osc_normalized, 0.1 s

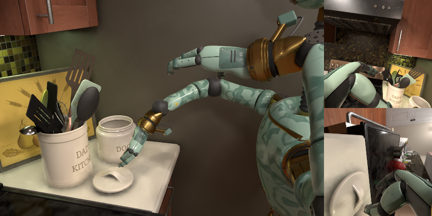R 546 -53 95, 67 -5 -74, -6 99 -12, 27, tips 13 12 104, 13 67 105, 6 36 62. L 301 139 436, 49 -71 -50, -87 -43 -23, 81, tips 13 10 103, 18 -89 104, 3 -89 105. Camera 250 625 548, 22 -91 -36, -97 -24 -1

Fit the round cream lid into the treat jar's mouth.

[0.019, 0.001, -0.001, 0.058, -0.008, -0.079, 0.33, 0.000, 0.000, 0.000, 0.000, 0.000, 0.000, 0.000, 0.000, 0.000, 0.000, 0.000, 0.000, 0.000, 0.000, 0.000, -1.00, 0.000, 0.000, 0.000, 0.000, 0.000, 0.000, 0.000, 0.000, 0.000]
